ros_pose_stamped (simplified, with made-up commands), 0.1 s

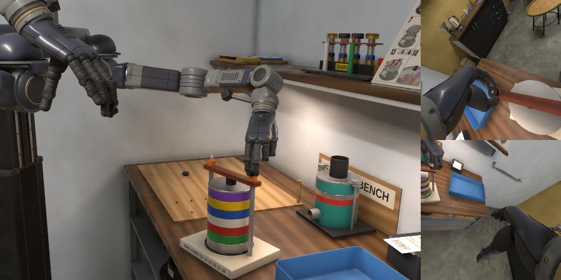R 340 -431 474, 0 0 -100, 100 0 0, 96, tips 15 -12 123, 21 106 124, 4 106 125, -13 107 122, -28 104 102. L 601 -52 270, 0 1 -100, 1 100 1, 24, tips 17 -27 124, 25 -66 125, 5 -67 125, -10 -43 56, -22 -42 51. Base. Camera 683 -1071 589, -18 95 -24, 98 19 2
right_pose: {position: {x: 0.3399, y: -0.4314, z: 0.4739}, orientation: {x: -0.708, y: -0.707, z: -0.001, w: 0.002}}
right_gripper: {position: 0.0960}
right_thumb: {thumb_x: 0.0150, thumb_y: -0.0121, thumb_z: 0.1231}
right_index: {index_x: 0.0211, index_y: 0.1057, index_z: 0.1242}
right_middle: {middle_x: 0.0040, middle_y: 0.1063, middle_z: 0.1253}
right_ring: {ring_x: -0.0125, ring_y: 0.1067, ring_z: 0.1216}
right_little: {little_x: -0.0281, little_y: 0.1044, little_z: 0.1022}
left_pose: {position: {x: 0.6015, y: -0.0518, z: 0.2704}, orientation: {x: 0.006, y: 1.000, z: 0.004, w: 0.002}}
left_gripper: {position: 0.0243}
left_thumb: {thumb_x: 0.0168, thumb_y: -0.0271, thumb_z: 0.1243}
left_index: {index_x: 0.0247, index_y: -0.0658, index_z: 0.1251}
left_middle: {middle_x: 0.0054, middle_y: -0.0670, middle_z: 0.1253}
left_ring: {ring_x: -0.0099, ring_y: -0.0429, ring_z: 0.0561}
left_little: {little_x: -0.0218, little_y: -0.0416, little_z: 0.0509}
base: {forward: 0.0000, left: 0.0000, turn_left: 0.000}

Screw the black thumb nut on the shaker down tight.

right_pose: {position: {x: 0.3399, y: -0.4308, z: 0.4740}, orientation: {x: -0.708, y: -0.706, z: 0.000, w: 0.001}}
right_thumb: {thumb_x: 0.0149, thumb_y: -0.0120, thumb_z: 0.1231}
left_pose: {position: {x: 0.6010, y: -0.0519, z: 0.2706}, orientation: {x: -0.163, y: 0.987, z: 0.001, w: -0.002}}
left_gripper: {position: 0.0316}
left_thumb: {thumb_x: 0.0168, thumb_y: -0.0221, thumb_z: 0.1243}
left_index: {index_x: 0.0247, index_y: -0.0698, index_z: 0.1251}
left_middle: {middle_x: 0.0054, middle_y: -0.0710, middle_z: 0.1253}
left_ring: {ring_x: -0.0099, ring_y: -0.0419, ring_z: 0.0571}
left_little: {little_x: -0.0211, little_y: -0.0407, little_z: 0.0516}
